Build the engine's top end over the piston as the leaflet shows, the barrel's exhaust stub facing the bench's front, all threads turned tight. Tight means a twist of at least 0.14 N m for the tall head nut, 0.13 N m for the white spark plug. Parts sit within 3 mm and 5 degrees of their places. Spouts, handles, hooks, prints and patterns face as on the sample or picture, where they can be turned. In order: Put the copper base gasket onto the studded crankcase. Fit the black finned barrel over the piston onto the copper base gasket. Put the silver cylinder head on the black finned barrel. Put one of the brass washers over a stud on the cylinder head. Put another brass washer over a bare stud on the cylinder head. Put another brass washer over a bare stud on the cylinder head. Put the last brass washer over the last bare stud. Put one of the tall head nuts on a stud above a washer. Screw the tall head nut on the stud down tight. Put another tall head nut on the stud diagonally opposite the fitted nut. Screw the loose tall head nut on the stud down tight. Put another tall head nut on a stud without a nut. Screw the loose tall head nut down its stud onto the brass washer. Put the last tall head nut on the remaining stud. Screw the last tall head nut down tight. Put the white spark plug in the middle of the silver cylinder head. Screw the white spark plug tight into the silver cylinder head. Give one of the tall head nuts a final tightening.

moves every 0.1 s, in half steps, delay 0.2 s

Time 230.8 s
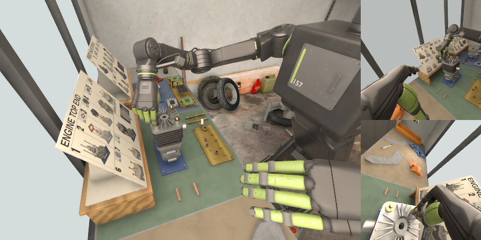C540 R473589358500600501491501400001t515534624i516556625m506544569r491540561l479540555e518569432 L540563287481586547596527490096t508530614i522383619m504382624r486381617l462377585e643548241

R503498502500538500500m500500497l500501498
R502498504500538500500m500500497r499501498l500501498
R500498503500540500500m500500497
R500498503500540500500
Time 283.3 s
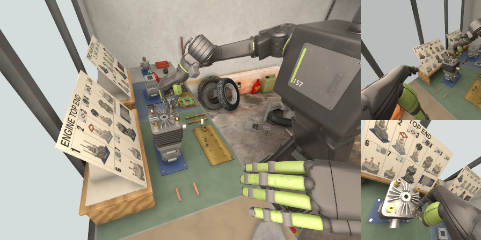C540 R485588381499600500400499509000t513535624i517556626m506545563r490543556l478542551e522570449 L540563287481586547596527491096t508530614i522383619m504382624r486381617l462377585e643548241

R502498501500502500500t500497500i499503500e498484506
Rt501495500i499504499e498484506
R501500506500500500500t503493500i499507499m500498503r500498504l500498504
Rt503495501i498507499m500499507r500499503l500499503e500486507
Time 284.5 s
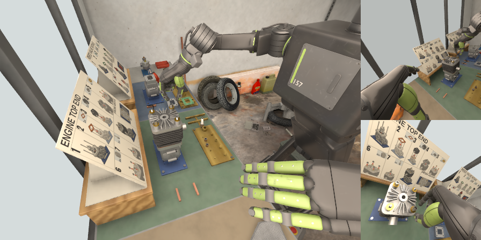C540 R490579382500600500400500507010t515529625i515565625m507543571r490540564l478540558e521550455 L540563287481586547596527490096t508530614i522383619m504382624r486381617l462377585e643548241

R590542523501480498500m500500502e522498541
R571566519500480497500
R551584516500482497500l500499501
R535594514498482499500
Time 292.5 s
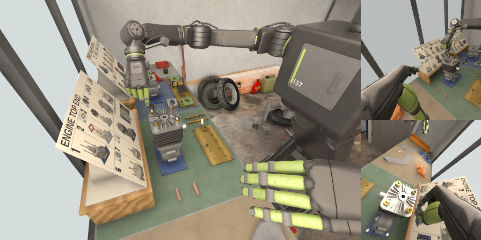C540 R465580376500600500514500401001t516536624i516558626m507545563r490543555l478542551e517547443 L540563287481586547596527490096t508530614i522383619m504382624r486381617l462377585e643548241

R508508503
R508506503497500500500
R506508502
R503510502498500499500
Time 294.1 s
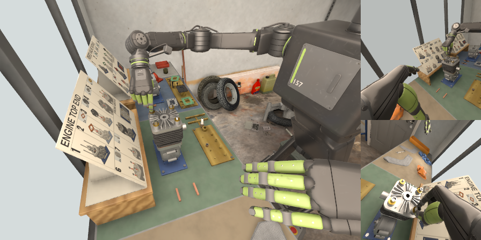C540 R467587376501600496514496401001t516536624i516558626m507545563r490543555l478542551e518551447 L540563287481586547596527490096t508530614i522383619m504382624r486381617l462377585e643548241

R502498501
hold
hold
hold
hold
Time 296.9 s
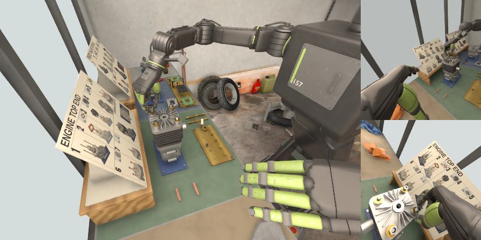C540 R467587376498600497433496426011t515528624i516566625m507543569r490541560l478540555e524547461 L540563287481586547596527490096t507530614i522383619m504382624r486381617l462377585e643548241

R502498501505500496500m500500502r500500502
Rr500500502
Rm500501502r500500502l501500501
hold
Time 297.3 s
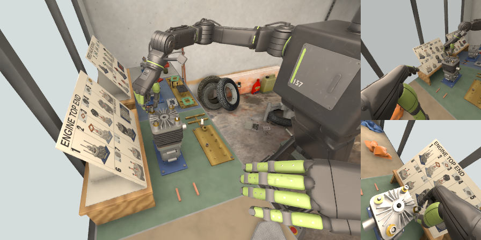C540 R467587376500600500433500426010t515529625i515565625m506543572r490541564l478539558e523547459 L540563287481586547596527491096t508530614i522383619m504382624r486381617l462377585e643548241

hold
R512498494
R522498487
R526498499
R520498517
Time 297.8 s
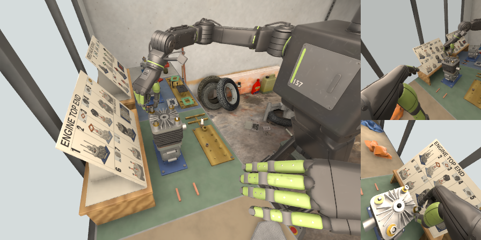C540 R469587375500600500433500426010t515529625i515565625m506544574r490541566l479539559e523547459 L540563287481586547596527490096t507530614i522383619m504382624r486381617l462377585e643548241

R496498532
R470498533
R453500512e488498479
R458502486i499494499e482492464
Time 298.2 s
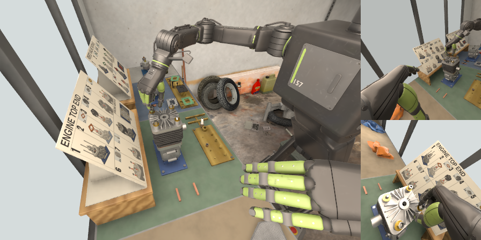C540 R471587377500600500433500425011t515529625i516567626m506544574r490541566l479539559e524547461 L540563287481586547596527491096t508530614i522383619m504382624r486381617l462377585e643548241

R493498462i500498500
R529498464
R548494493
R546496522
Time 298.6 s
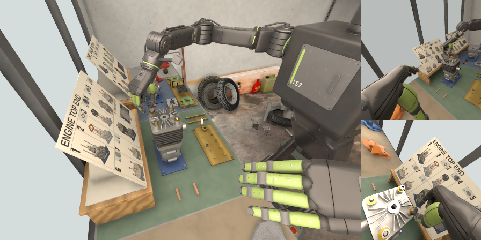C540 R464587375500600500433500426011t514528625i515564626m506544574r490541566l479539559e522546456 L540563288481586547596526490096t508530614i522383619m504382624r486381617l462377585e643549241

R510496543
R476500539
R453502512
R454502485
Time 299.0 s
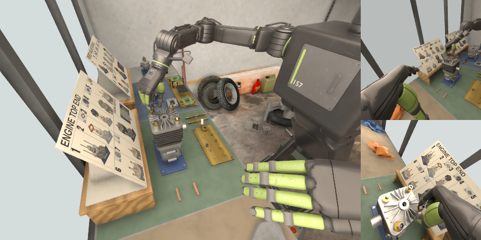C540 R472587377500600500433499425011t515529625i516566626m506544574r490541566l479539559e524546462 L541563287480586547596527491096t508530614i522383619m504382624r486381617l462377585e643548241

R492500464
R531498466
R549496495
R546496522e518496536
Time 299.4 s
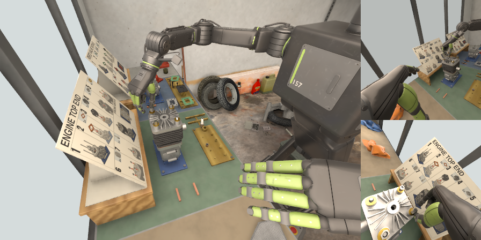C540 R464587375500600500433500426012t513528625i515565626m506544574r490541566l479539559e522547456 L540563288481586547596526490096t507530614i522383619m504382624r486381617l462377585e643548241

R509498542e516496529
R474500538
R455502513
R456502485
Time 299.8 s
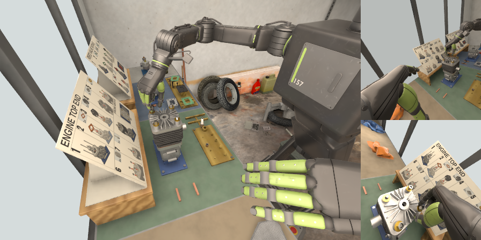C540 R471587377499600500433499425011t515529625i516566626m506544574r490541566l479539559e524546461 L541563287480586547596527491096t508530614i522383619m504382624r486381617l462377585e643547241

R493500462
R529498464
R548494493
R548496523t506504500
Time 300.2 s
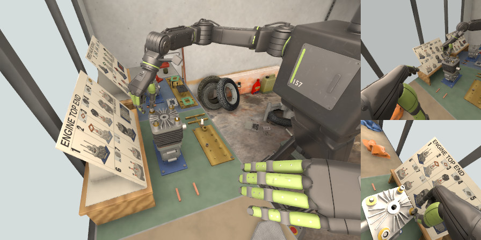C540 R464588375500600500433500426012t513527625i515565626m506544574r490541566l479539559e522547456 L540563288481586547596526490096t507530614i522383619m504382624r486381617l462377585e643548241

R510496543
R474500538
R453502512t499500500e488496479
R455502486e482492464
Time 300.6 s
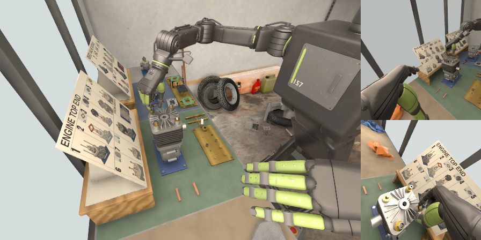C540 R472587377500600500433499425011t515529625i516566626m506544574r490541566l479539559e524547462 L541563287480586547596527491096t508530614i522383619m504382624r486381617l462377585e643548241

R492498464t500499500
R529496464
R548494493
R546496522t506504500
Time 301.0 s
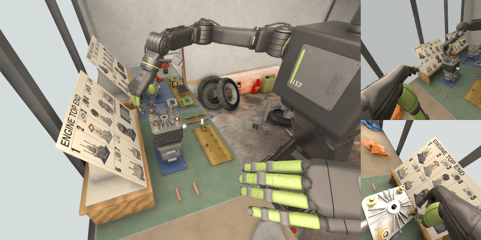C540 R464588375500600500433500426011t513528625i515565626m506544574r490541566l479539559e522546456 L540564288481586547596526490096t507530614i522383619m504382624r486381617l462377585e643549241

R510496543
R474498538t500501500
R453500512
R455502486
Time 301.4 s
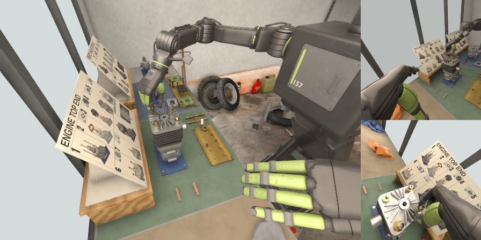C540 R472587377500600500433499425011t516529625i516566626m506544574r490541566l479539559e524546462 L541563287480586547596527491096t507530614i522383619m504382624r486381617l462377585e643548241

R493500462
R529498464
R549496495e508490516
R548496523t507504500e518496536
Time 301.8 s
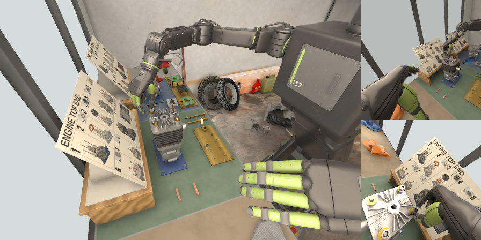C540 R464588375500600500433500426012t513528625i515565626m506544574r490541566l479539559e522547456 L540563288481586547596526490096t507530614i522383619m504382624r486381617l462377585e643549241

R509496542e516498529
R474500538t501500500e504502508
R453500512
R455502486t499500500
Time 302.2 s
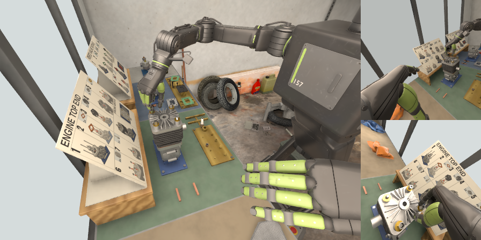C540 R472587377500600500433499425011t516529625i516566626m506544574r490541566l479539559e524546462 L541563287480586547596527491096t507530614i522383619m504382624r486381617l462377585e643548241

R492500464
R529498464
R549496495
R548496523t507503499
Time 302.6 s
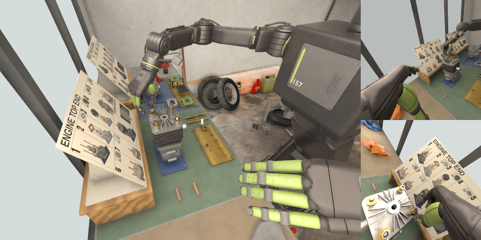C540 R465588374500600500433500426012t511527625i515565626m506544574r490541566l479539559e522546456 L539563288481586547596526490096t507530614i522383619m504382624r486381617l462377585e643548241

R509496542t503502499
R474498538
R453500512i499498499
R455502486i499494498
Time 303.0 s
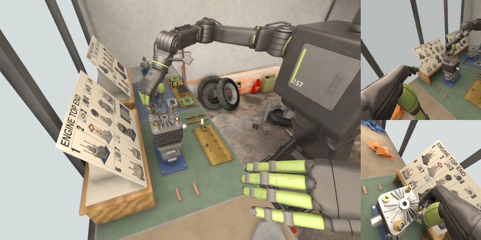C540 R472587377500600500433499425011t516529624i516566626m506544574r490541566l479539559e524546462 L541563287480586547596527491096t507530614i522383619m504382624r486381617l462377585e643548241

R493500462i500498499e482494464
R529498464e494490485
R548494493
R548496523
